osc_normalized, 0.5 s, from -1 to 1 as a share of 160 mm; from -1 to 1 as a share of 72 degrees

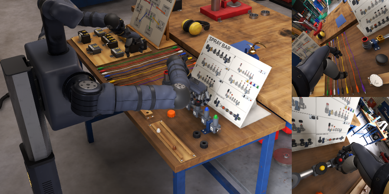R 617 -80 952, 0 1 -100, 69 -72 0, 26, tips 13 25 125, 24 66 125, 6 67 125, -10 42 56, -22 42 51. L 496 327 1062, 0 0 -100, -98 -18 0, 60, tips 15 -9 124, 24 -84 125, 6 -85 126, -10 -40 66, -21 -39 60. Base. Camera -232 -1348 1985, 35 76 -55, 89 -45 -5

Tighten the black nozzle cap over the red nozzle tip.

[0.002, -0.004, -0.001, 0.004, -0.005, -0.097, 0.37, -0.028, -0.136, 0.032, 0.007, 0.074, 0.017, 0.001, 0.065, 0.018, 0.003, 0.003, 0.002, 0.000, 0.000, 0.000, 0.000, 0.000, 0.000, 0.000, 0.000, 0.000, -0.25, 0.000, 0.000, 0.000, 0.000, 0.000, 0.000, 0.000, 0.000, 0.000, 0.000, 0.000, 0.000, 0.000, 0.000, 0.000, 0.000, 0.000, 0.000]
